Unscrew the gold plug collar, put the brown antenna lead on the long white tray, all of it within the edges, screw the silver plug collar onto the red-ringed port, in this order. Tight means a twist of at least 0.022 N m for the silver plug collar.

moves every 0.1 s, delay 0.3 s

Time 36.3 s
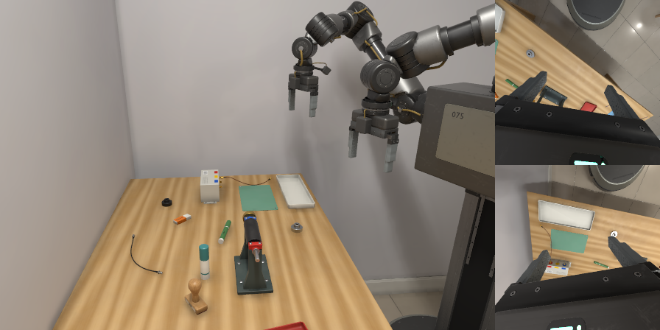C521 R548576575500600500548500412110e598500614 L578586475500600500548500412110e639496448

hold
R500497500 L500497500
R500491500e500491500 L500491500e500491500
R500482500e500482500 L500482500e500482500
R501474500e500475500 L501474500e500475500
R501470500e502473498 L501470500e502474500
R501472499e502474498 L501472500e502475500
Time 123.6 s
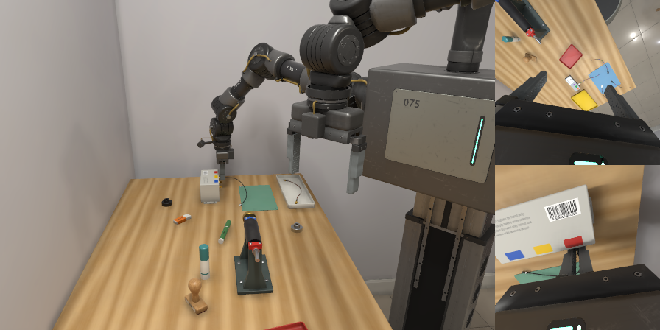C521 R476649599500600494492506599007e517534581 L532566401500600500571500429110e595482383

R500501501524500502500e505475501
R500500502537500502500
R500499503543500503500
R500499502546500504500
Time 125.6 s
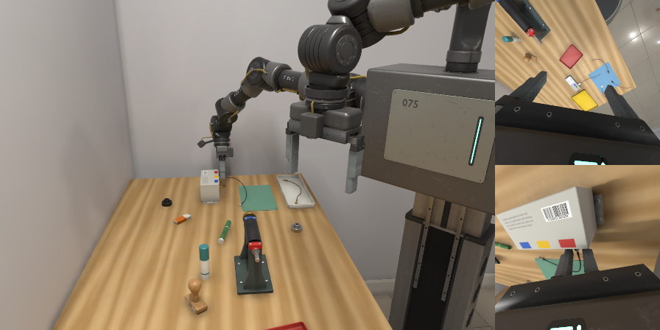C521 R475649599502594465492535593019e516543581 L532566401500600500571500429110e595482383

R500499502547500503500
R499499502544500504494
R498500502539500503500
R499500501522500502500
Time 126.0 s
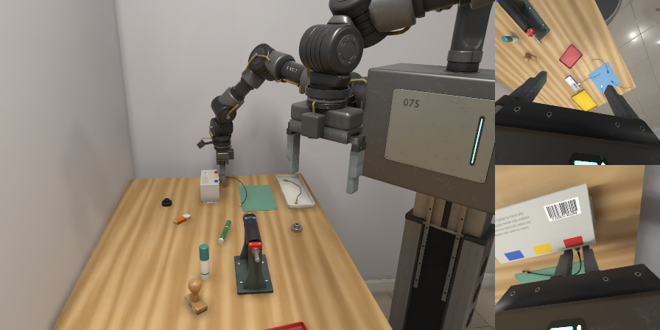C521 R476649599500600509492491599019e517533580 L533566401500600500571500429110e595482383

R500501500498500500496
R501500501476501498500
R502501498461500497497e527482516
R501500497455500497500
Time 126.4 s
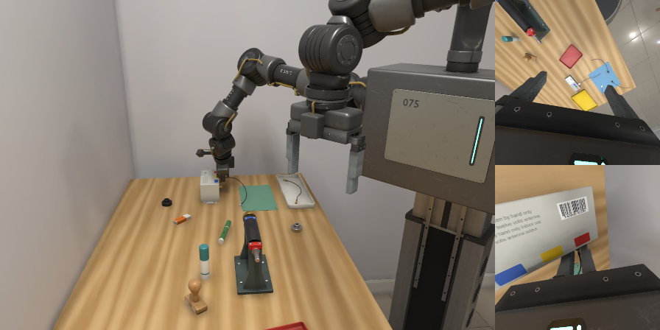C521 R475649600495584554492445583013e508537575 L532566401500600500571500429110e595482383

R500500497454500497500
R500499498457500497500
R500499498464499497497
R500499499473499498500
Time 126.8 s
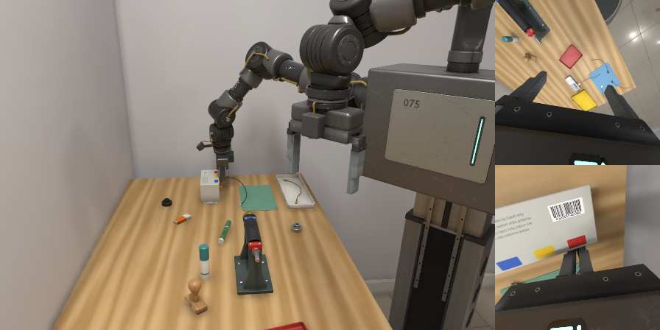C521 R476649600499599516492484598007e516532580 L533566401500600500571500429110e595482383

R500498500485500499500
R500499500495500500500
hold
hold
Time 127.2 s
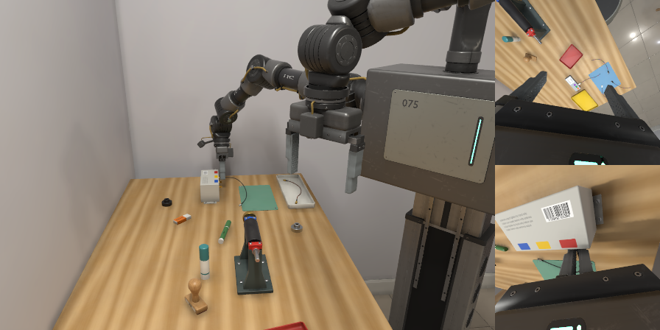C521 R476649599503593462492538592007e515546581 L532566401500600500571500429110e595482383

hold
hold
hold
R500498501
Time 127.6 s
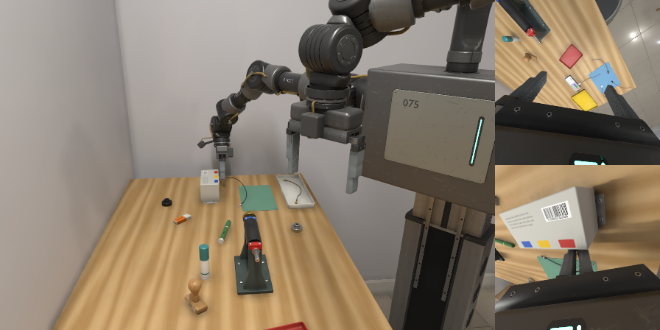C521 R476649599503592461492539592007e515546581 L532566401500600500571500429110e595482383

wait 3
R500498502510501501512e503484501
R500498502521501502500
R500498503533500503500
R500499501540500503500
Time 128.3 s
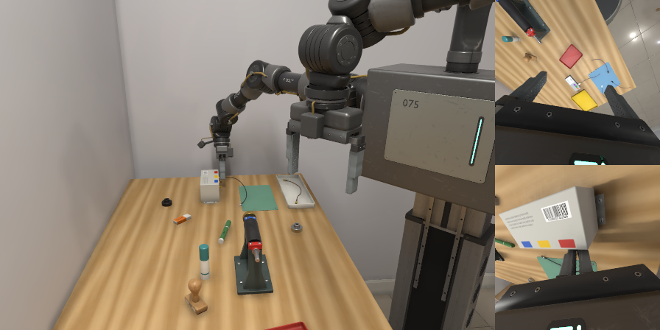C521 R476649599503592461492539592007e515546581 L532566401500600500571500429110e595482383

R500499501545500503500e496481494
R500499502547500503494
R499499502544500503500
R499499502537500503500
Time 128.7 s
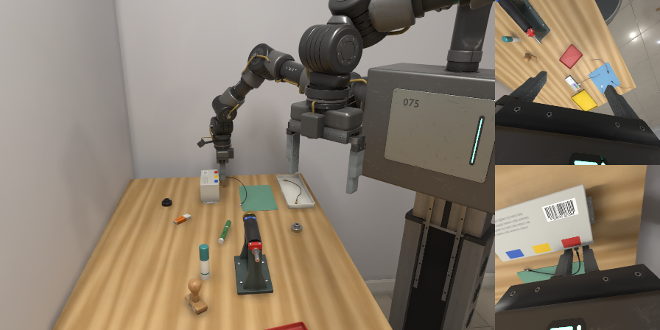C521 R476649600499600504492496600019e517533581 L532566401500600500571500429110e595482383

R499500501517500502496
R500501500493500499500
R501501500472501497497
R502500499459500497500
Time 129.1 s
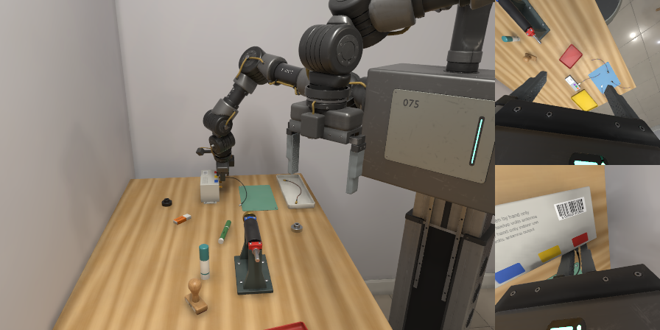C521 R475648600495584554493446584008e509536576 L532566401500600500571500429110e595482383

R501500499454500497500
R501500498454499497500
R501499499459499497500
R501499499467499497500
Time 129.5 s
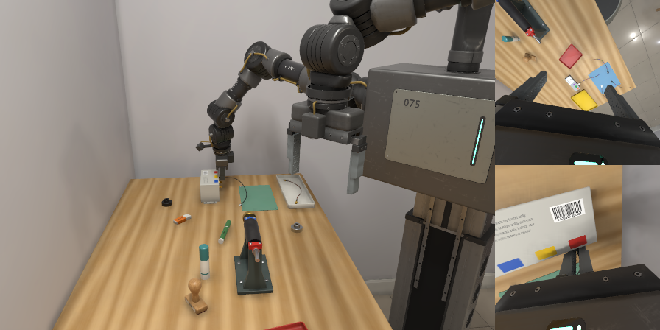C521 R475649599498598520492480598007e513532578 L533566401500600500571500429110e595482383

R501499500480500498512
R501499501500500500500e501504501
R501500502520500502500e505478501
R501500501535500502500
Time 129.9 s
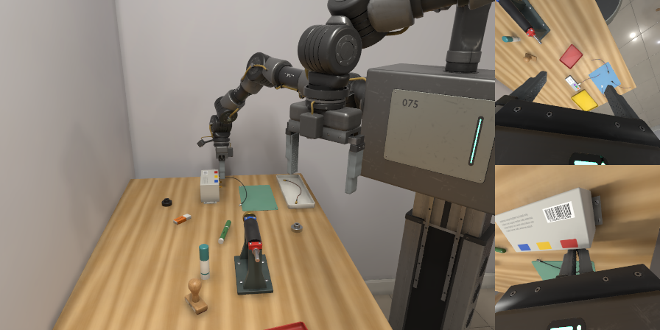C521 R475649599503595468492532594007e516540581 L532566401500600500571500429110e595482383

R501499501542500503500
R499498502546500503500
R499499503546500504494
R498500502542500503500
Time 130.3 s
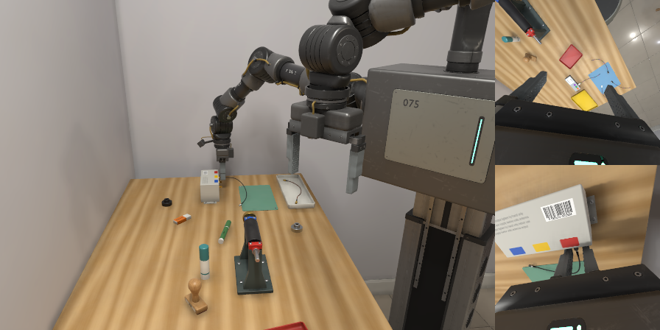C521 R476649599501600494492506599019e517536581 L533566401500600500571500429110e595482383

R498500501533500503494
R499500500511500501496
R500501500487500499500e514492509
R501501500467501498497
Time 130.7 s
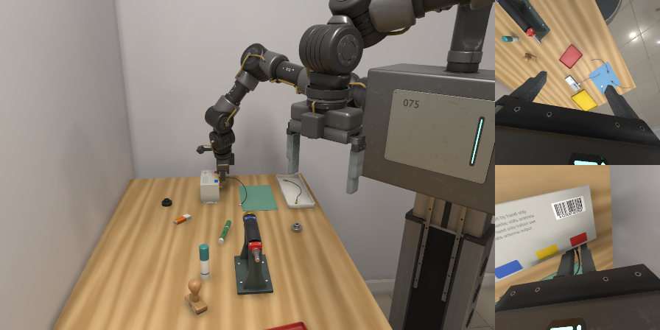C521 R476648600496585552492448585012e508536575 L532566401500600500571500429110e595482383

R501501499456500497500
R501500498454500497500
R500500498454500496500
R500499499461500497500
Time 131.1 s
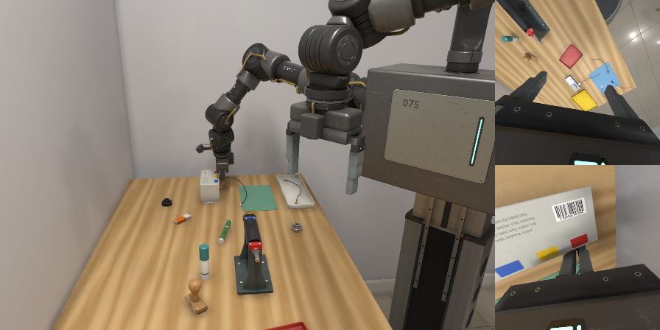C521 R475649600498595531492469595007e512533578 L533566401500600500571500429110e595482383

R501499499468499498512
R501499500486499500500
R501500501507500501500e501493500
R500500502526501502500
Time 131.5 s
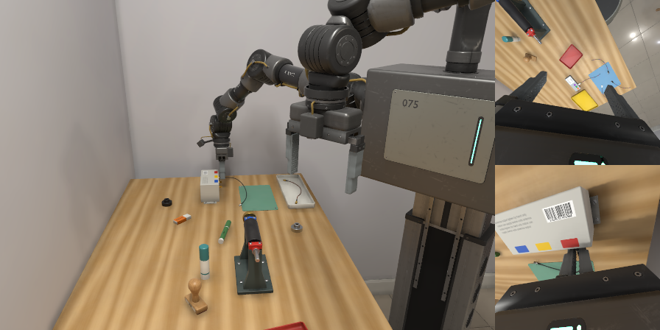C521 R475649599502596474492527596007e516537581 L532566401500600500571500429110e595482383

R500500501537500502500e503466497
R499499502544500503500
R499499502547500503500
R499499502546500504494
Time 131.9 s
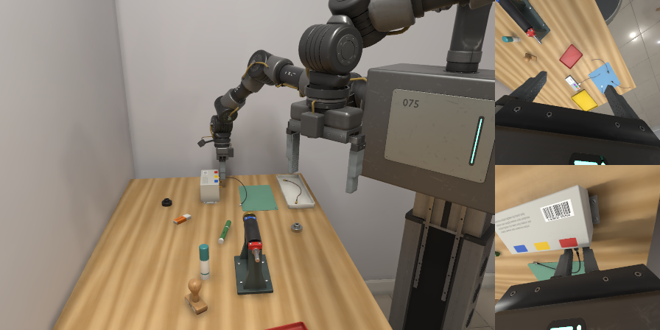C521 R476649599501599484492516598019e516538581 L532566401500600500571500429110e595482383

R498499501540500503500
R498499501526500502500
R499500500502500500494
R500501500480500499496
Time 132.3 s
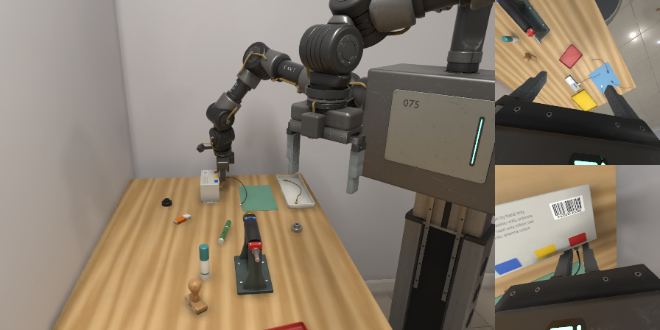C521 R476648600497591542492458590019e513532578 L532566401500600500571500429110e595482383

R501501500463500498497e526481516
R501500499456500497497
R500500498453500497500
R500500498457500497500
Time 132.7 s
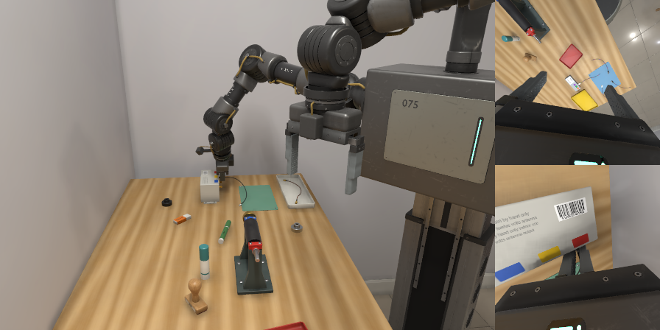C521 R475649600497591540492459591008e510534576 L532566401500600500571500429110e595482383

R500499499463500497500
R500499500472499498512
R501499501492499500500
R500499501512500501500
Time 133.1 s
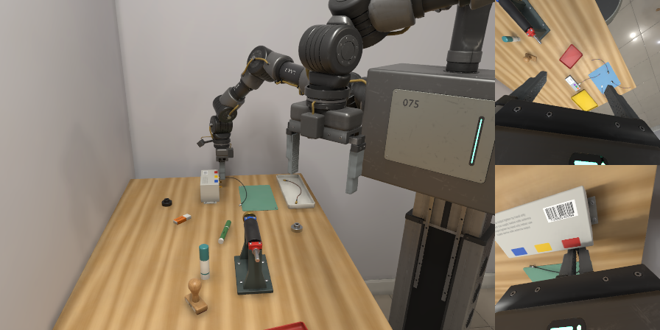C521 R475649599502597476492524597007e516538581 L532566401500600500571500429110e595482383

R500500502529501502500e503466498
R499500500538500503500
R499499502544499503500
R500499502547500503500
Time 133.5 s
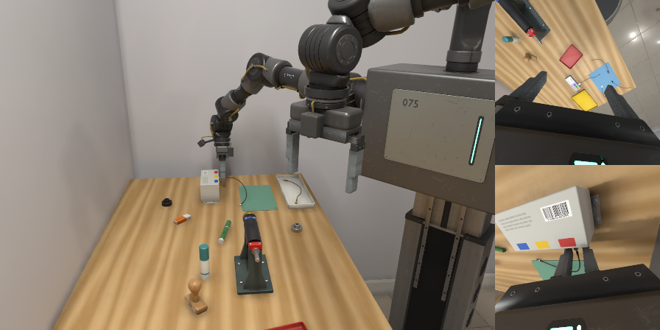C521 R476649599502597475492525597019e515540581 L532566401500600500571500429110e595482383

R499499502545500504494
R499499501539500504500
R498500501519500502500
R499501500491500499494
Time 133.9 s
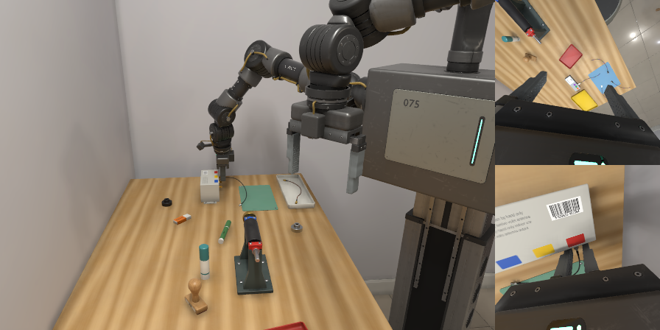C521 R476649600498595532492468595019e514531578 L533566401500600500571500429110e595482383

R500501501469500497495e523482514
R501500499459500497500
R501499499465500498497
R500498499480500499500
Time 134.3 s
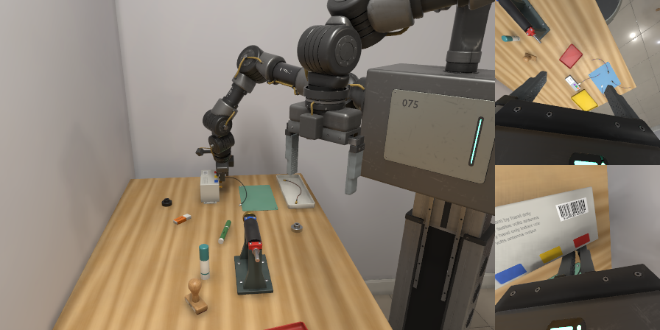C521 R475649600497590544492456589008e508534575 L532566401500600500571500429110e595482383

hold
hold
hold
hold
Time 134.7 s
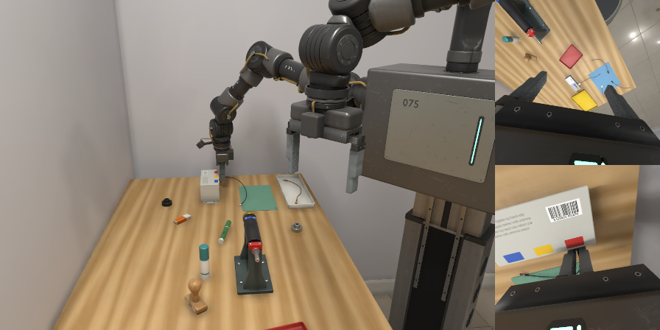C521 R475649599500600507491493599007e515531579 L532566401500600500571500429110e595482383

hold
R500498500493500500500
R500498500486500499500
R500498500481500499500
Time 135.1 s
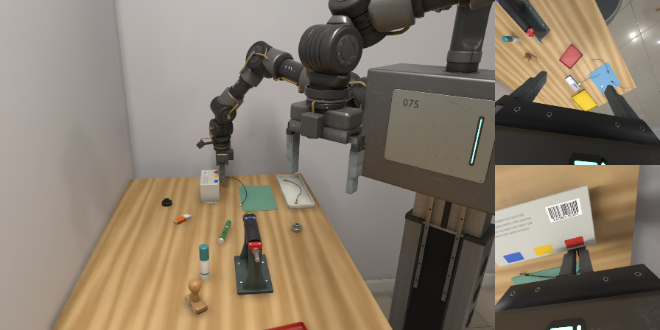C521 R475649599500600507492493599007e515531579 L532566401500600500571500429110e595482383

R500499500481500499500
R500499500481500499500
R500499500482500499500
R500499500488500499500
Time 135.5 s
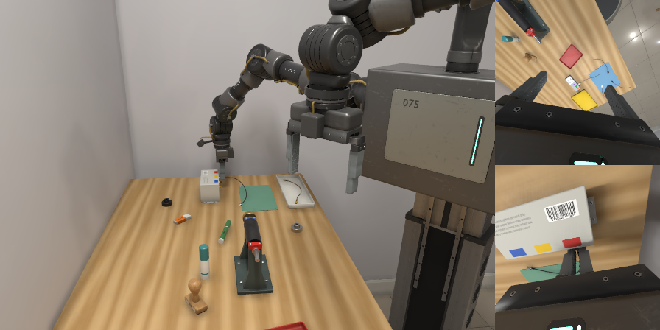C521 R476649599501599489492511599007e516533580 L532566401500600500571500429110e595482383

hold
hold
hold
R500499500500500500512
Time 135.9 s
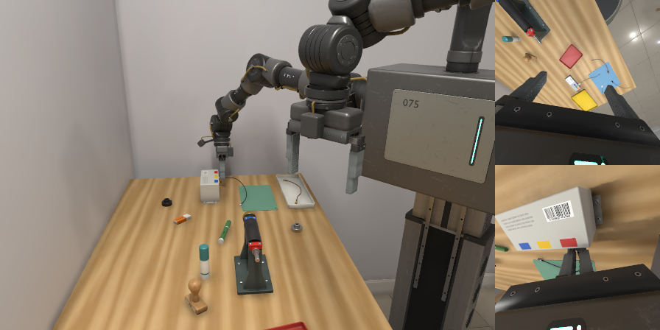C521 R475649599502595469492531595008e515541581 L532566401500600500571500429110e595482383

hold
hold
hold
hold
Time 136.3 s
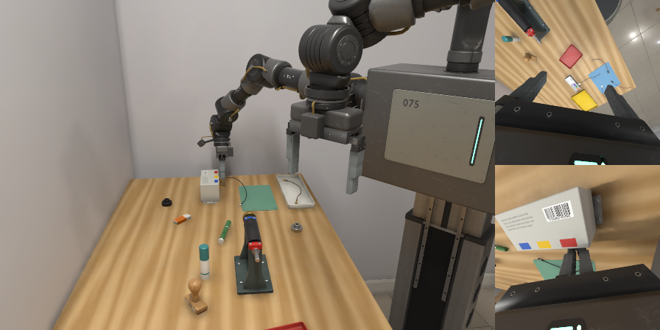C521 R475649599503595469492531595008e515541581 L532566401500600500571500429110e595482383

hold
hold
R501500500
R501496501500500500510
R502488504
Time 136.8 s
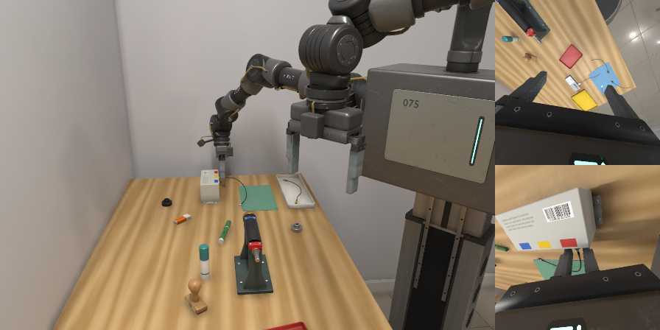C521 R475648599502595469492531595020e515541581 L532566401500600500571500429110e595482383

R505477506501500500500
R508466506503500500500
R512458504505500500500
R516454500507500501500
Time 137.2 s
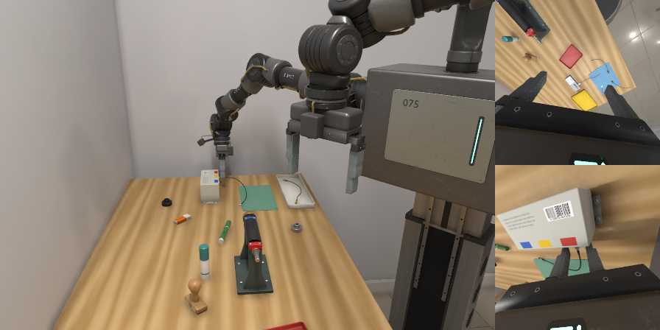C521 R476647600502595469492531595030e516540581 L532566401500600500571500429110e595482383

R519453497508500501500
R519453495509500501500e526449495
R515464496507500500500
R508480498
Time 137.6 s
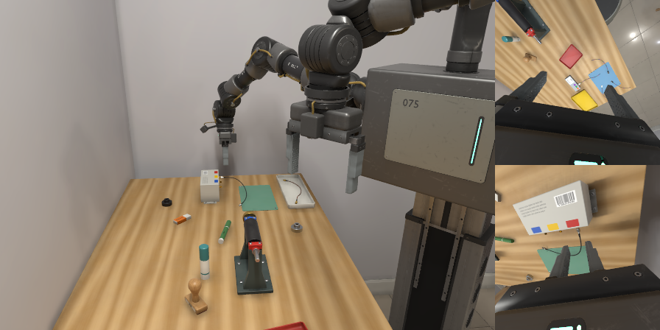C521 R480633601502597475492525597030e521525581 L532566401500600500571500429110e595482383

hold
hold
R500501501500500500500
hold
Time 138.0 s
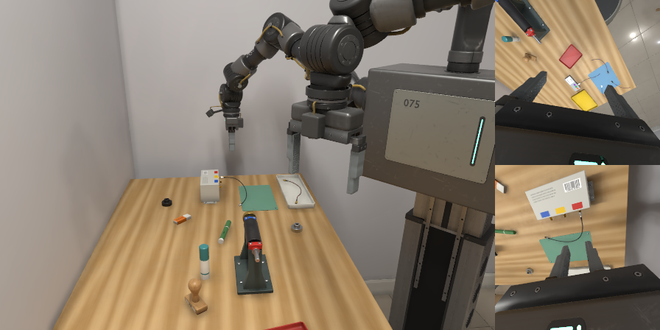C521 R486618600501599485492515598030e529509579 L533566401500600500571500429110e595482383

hold
hold
hold
hold
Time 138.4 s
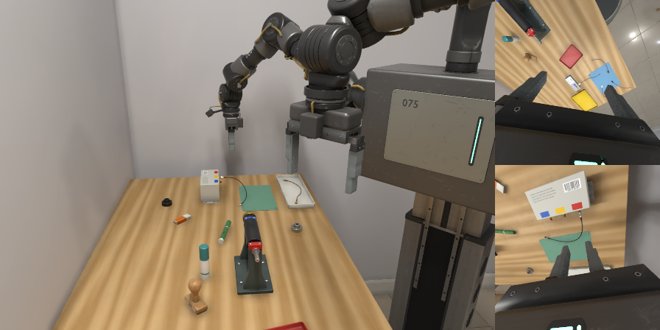C521 R485619600501599484492516598030e529509579 L532566401500600500571500429110e595482383

R500501500
hold
hold
hold
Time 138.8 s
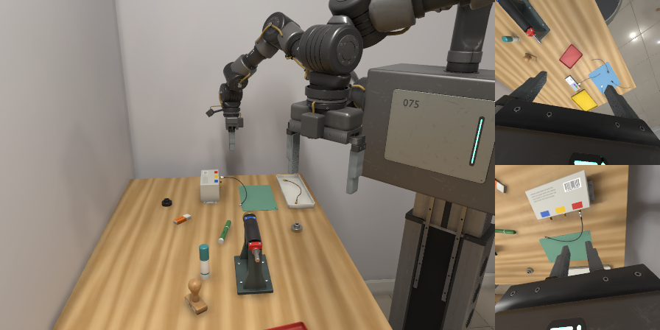C521 R485619600501599485492516598030e529509579 L532566401500600500571500429110e595482383

hold
hold
hold
hold
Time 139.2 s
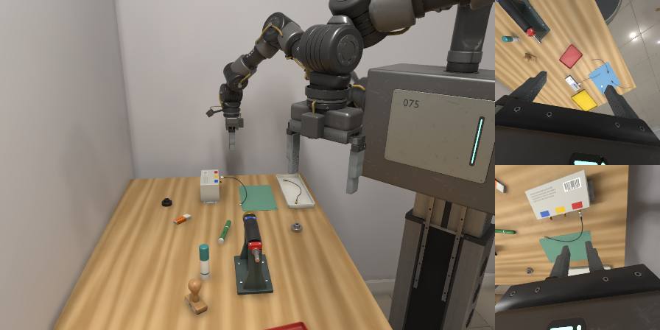C521 R486619600501599485492516598030e529509579 L532566401500600500571500429110e595482383

hold
hold
hold
hold
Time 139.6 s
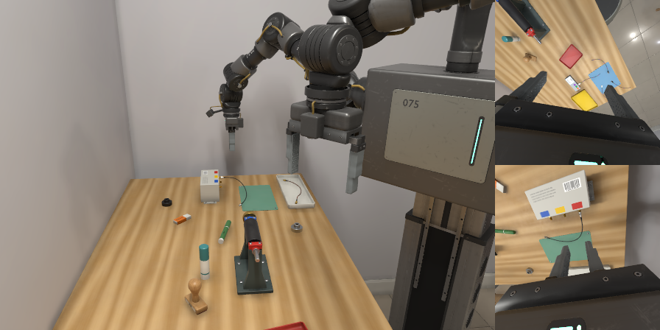C521 R486619600501599484492516598030e529509579 L532566401500600500571500429110e595482383

done
